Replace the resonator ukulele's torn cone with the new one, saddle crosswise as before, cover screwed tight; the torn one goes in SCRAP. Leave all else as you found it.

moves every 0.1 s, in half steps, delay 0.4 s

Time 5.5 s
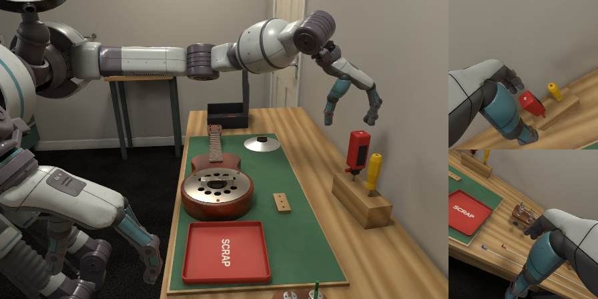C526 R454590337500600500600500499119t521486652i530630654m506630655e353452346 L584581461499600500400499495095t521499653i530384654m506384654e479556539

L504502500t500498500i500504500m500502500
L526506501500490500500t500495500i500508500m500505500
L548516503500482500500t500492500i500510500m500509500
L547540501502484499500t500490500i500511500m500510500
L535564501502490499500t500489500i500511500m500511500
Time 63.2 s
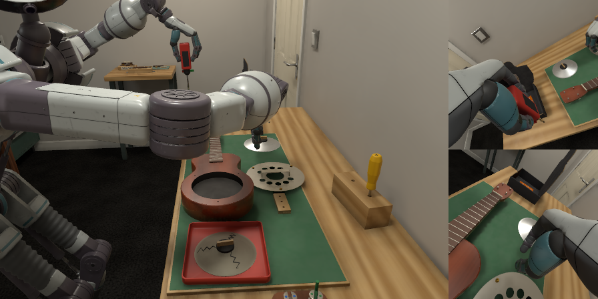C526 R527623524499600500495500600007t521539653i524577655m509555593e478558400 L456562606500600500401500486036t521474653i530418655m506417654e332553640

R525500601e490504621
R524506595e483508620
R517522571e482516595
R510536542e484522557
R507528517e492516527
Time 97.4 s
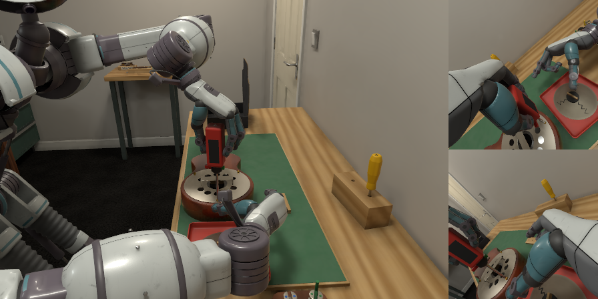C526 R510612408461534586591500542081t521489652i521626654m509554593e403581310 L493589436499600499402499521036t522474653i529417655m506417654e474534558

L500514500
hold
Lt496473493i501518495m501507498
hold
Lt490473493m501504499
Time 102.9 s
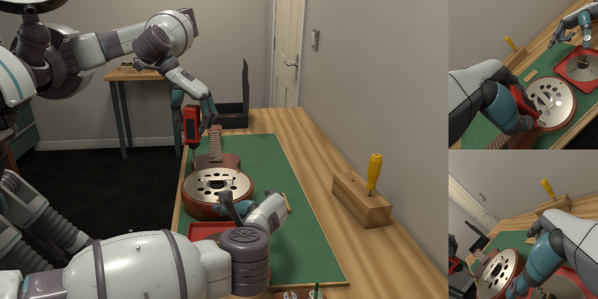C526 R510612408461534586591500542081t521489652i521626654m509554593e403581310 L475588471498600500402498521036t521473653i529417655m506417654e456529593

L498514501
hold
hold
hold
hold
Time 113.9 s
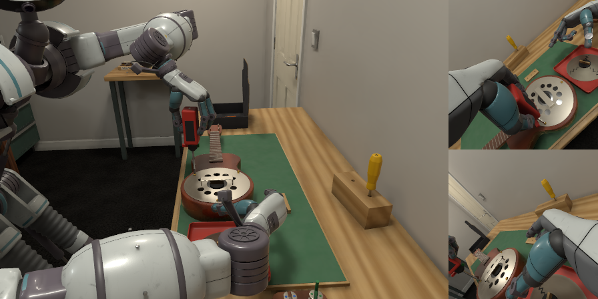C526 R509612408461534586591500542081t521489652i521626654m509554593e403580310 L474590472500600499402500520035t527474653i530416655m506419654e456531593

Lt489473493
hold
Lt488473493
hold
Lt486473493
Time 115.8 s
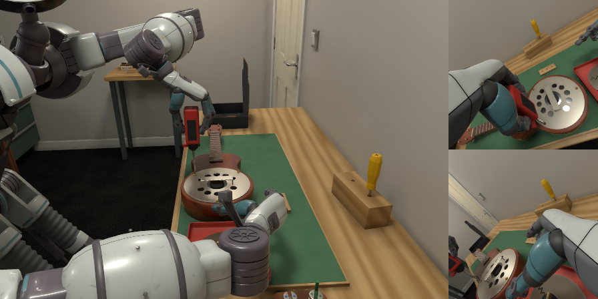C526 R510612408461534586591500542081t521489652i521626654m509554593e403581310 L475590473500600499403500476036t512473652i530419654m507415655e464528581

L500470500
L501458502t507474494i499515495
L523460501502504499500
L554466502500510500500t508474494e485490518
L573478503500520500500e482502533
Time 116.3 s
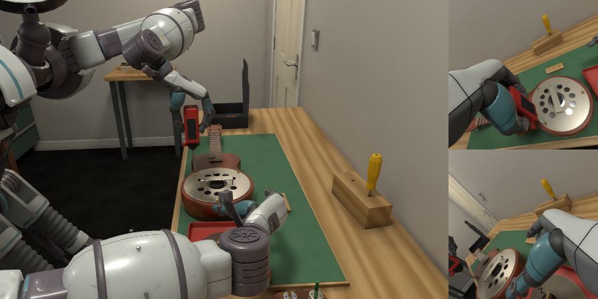C526 R510612408461534586591500542081t521489652i521626654m509554593e403581310 L475587473500600499404499472036t513473652i531419655m507415655e463521579

L575492503500530500500e481516540
L574498504497536499500e482538542
L572500505497538499500t506473494m499509497
L568502503498538497500
L561504502498536497500
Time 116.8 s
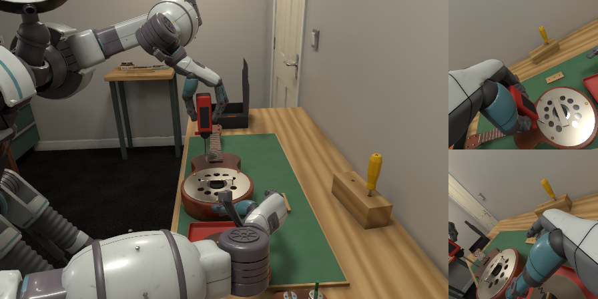C526 R510612408461534586591500542081t521489652i521626654m509554593e403581310 L490580473499600500400499490036t517474653i530419655m507416655e460520585

L549518502497526499500
L538530502497514499500t506472493i499517495
L521526500499506498500
L507510501499502498500
hold
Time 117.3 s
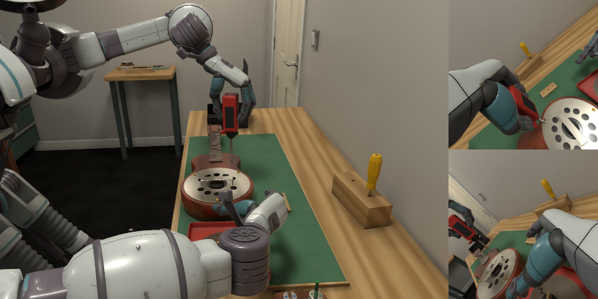C526 R510612408461534586591500542081t521489652i521626654m509554593e403581310 L506582474500600499402500519036t519474653i530418655m506416655e456529593

hold
hold
L498502501
L496508500
L496512500
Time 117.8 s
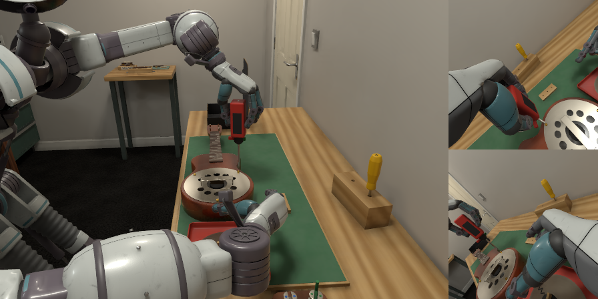C526 R510612408461534586591500542081t521489652i521626654m509554593e403581310 L508586474500600499402501521036t520474653i530418655m506417654e456532594

L498512501
L500512500
L500512500
L500514500t505473493
hold
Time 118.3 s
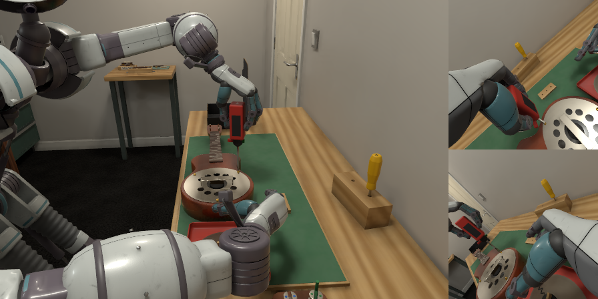C526 R510612408461534586591500542081t521489652i521626654m509554593e403581310 L508588474500600499402501521036t520474653i530418655m506417654e456534594

L500514500
hold
hold
L499514503
L501516502
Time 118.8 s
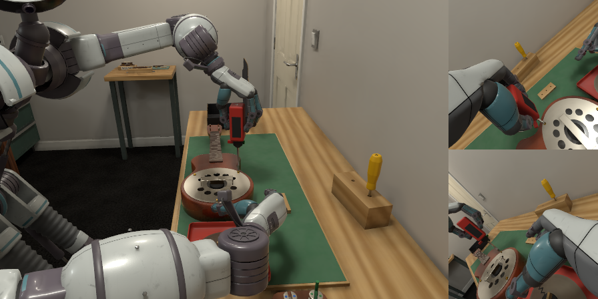C526 R509612408461534586591500542081t521489652i521626654m509554593e403581310 L508589474501600498402501521036t521474653i530418655m506417654e456534594

hold
hold
hold
hold
hold
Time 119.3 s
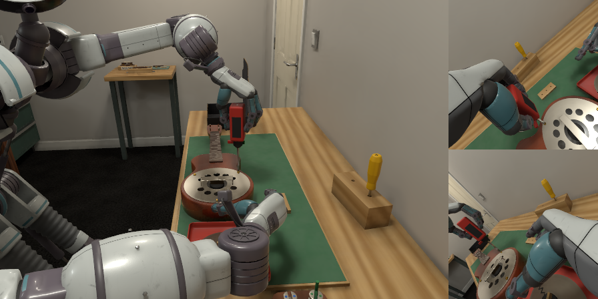C526 R509612408461534586591500542081t521489652i521626654m509554593e403581310 L508589474501600498402501521036t522474653i530418655m506417654e457535594

hold
L498514501
L498516501
hold
hold
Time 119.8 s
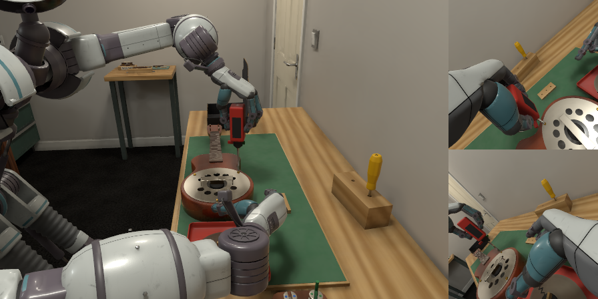C526 R509612408461534586591500542081t521489652i521626654m509554593e403581310 L508589474501600498402501521036t522474653i530418655m506417654e457535594

hold
hold
hold
hold
L501516502
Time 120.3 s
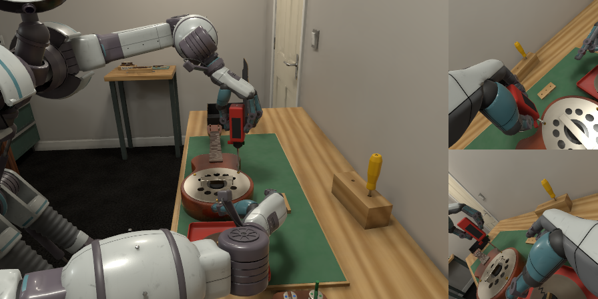C526 R509612408461534586591500542081t521489652i521626654m509554593e403581310 L508589474501600498402501521036t522474653i530418655m506417654e456535594

hold
hold
hold
hold
hold
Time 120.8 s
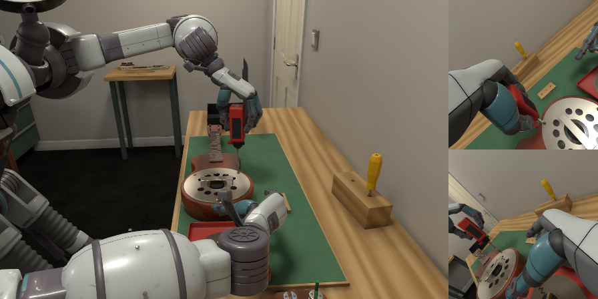C526 R509612408461534586591500542081t521489652i521626654m509554593e403581310 L508589474501600498402501521036t522474653i530418655m506417654e456535594

L500516500
hold
hold
hold
hold
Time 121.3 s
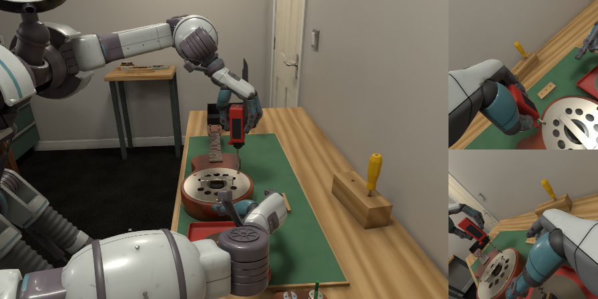C526 R509612408461534586591500542081t521489652i521626654m509554593e403581310 L508590474501600498402501521036t523474653i530417655m506418654e457535594

L499516498t498473493i500520494m500504498
L499516498t495473494m500503499
Lt492473493i501520494
Lt489473493m500501500
hold
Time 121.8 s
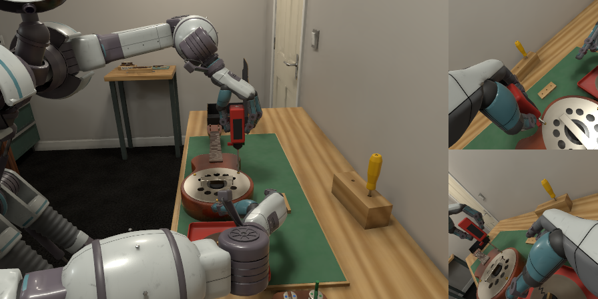C526 R509612408461534586591500542081t521489652i521626654m509554593e403581310 L508590474501600498402501520035t530474653i528416655m506421653e457535594

Lt488473493
hold
Lt487473493
hold
Lt485473493
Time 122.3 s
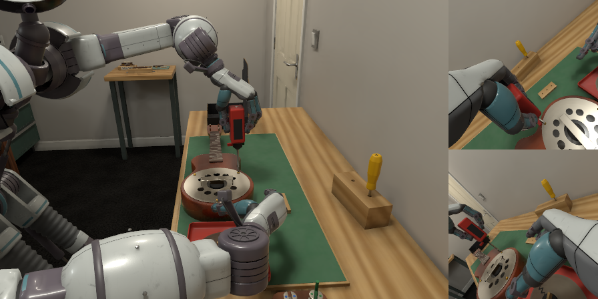C526 R509612408461534586591500542081t521489652i521626654m509554593e403581310 L508590474501600498402501519035t530474653i528416655m506421653e457535594

hold
L500516500501504502500
L503516501501490502500t484473492
L504516500501474502500
L504516500500464500500
L505516502500462500500e522494465
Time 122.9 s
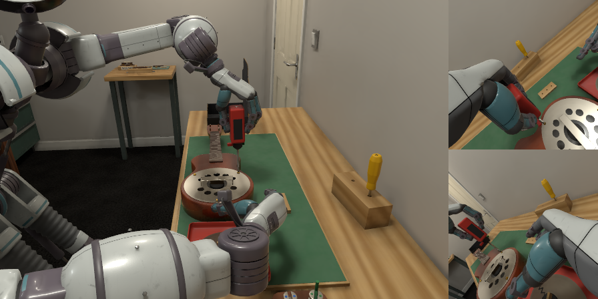C526 R509612408461534586591500542081t521489652i521626654m509554593e403581310 L508590474501600498402501518035t529474653i528416655m506420653e457535593

L504516502501462502500t492474493m501506498
L504514502501466502500
L501514502503478501500t499475494m500509497
L500512500503488501500
L498500501t505475495i500517495m500510497
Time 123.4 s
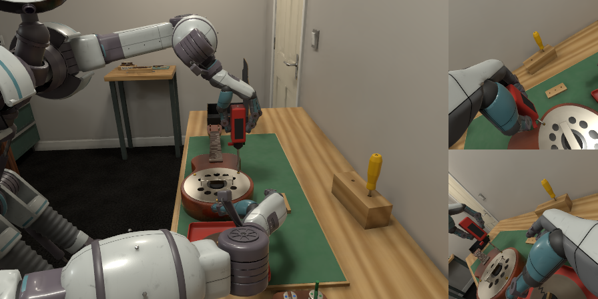C526 R509612408461534586591500542081t521489652i521626654m509554593e403581310 L508590474501600498401501484036t516473652i529417655m506416654e462534585

L500486500
L500470500t507474494i500516495
R499496498 L504456500e496470498
R499476487 L528456493t507473494
R501454477 L559456487
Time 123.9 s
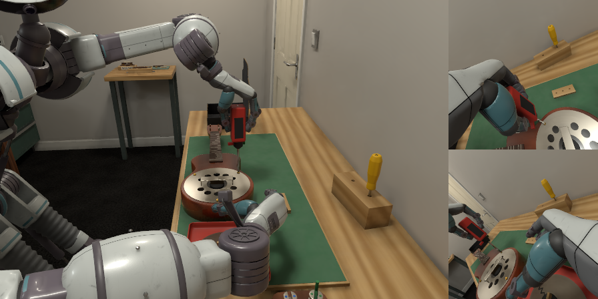C526 R510612408461534586591500542081t521489652i521626654m509554593e403581310 L509590474501600499404501473036t513474652i530419654m507415654e464533582

R504438466 L581462482501502502500t508473494e516488468
R504430463e494484494 L594468479e516486463
R502434467e495472491 L597476480500504500500e517490461
R500452475 L596484478499506498500e517496461
R501470486 L598490479e519502457
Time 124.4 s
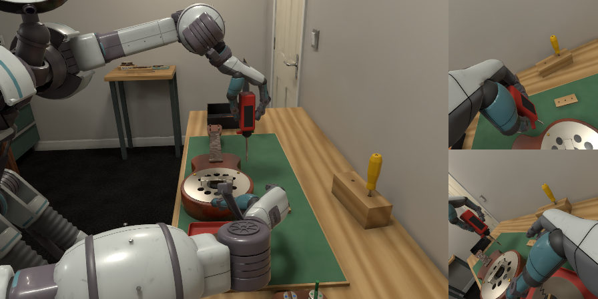C526 R510603404461534586591500541081t521489652i521626654m509554593e401577308 L520578472500600499404500474036t515474653i530419654m507416654e466528577

L601494480501504497500t506472494m499508498e521506451
L601496480501506497500e520508450
L601498480499506498500t507472494e519506448
L601500484e519508444
L599504488500502496500e518512442
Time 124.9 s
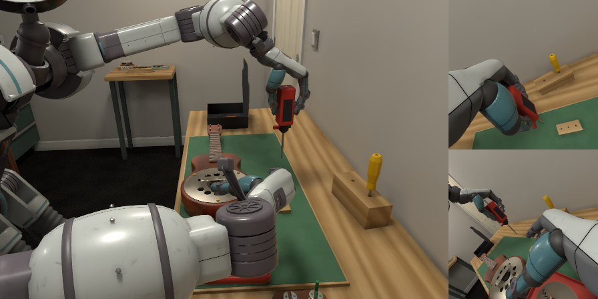C526 R510592398461534586591500542081t521489652i521626654m509554593e400573307 L547574466499600500403499477036t517474653i530419654m507417654e471527564

L599508492500502496500e519514436
L601514496e517520433
L598528498e517528428
L593526498e513522426
L564542499e509526447
